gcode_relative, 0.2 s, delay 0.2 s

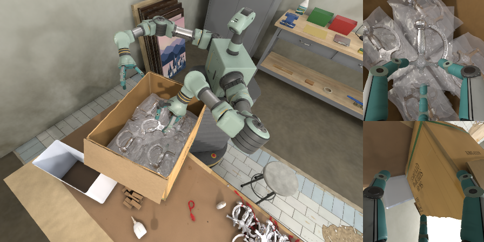R 570 64 292, -16 76 -63, -58 44 69, 142, tips 0 -82 147, 71 41 147, -71 41 147. L 409 339 305, 47 18 -86, 71 -65 25, 70, tips 0 43 146, 37 -21 147, -37 -21 147. Camera 459 769 940, -16 -56 -81, -99 13 11

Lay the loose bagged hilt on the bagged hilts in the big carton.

T2 G91 G1 X0.2 Y0.4 Z-1.6 A0.0 B0.0 C0.0 S60.5
T2 M100 (thumb) 0.0 -4.8 0.0
T2 M100 (index) -5.1 2.0 0.0
T2 M100 (middle) 3.9 2.0 -0.1
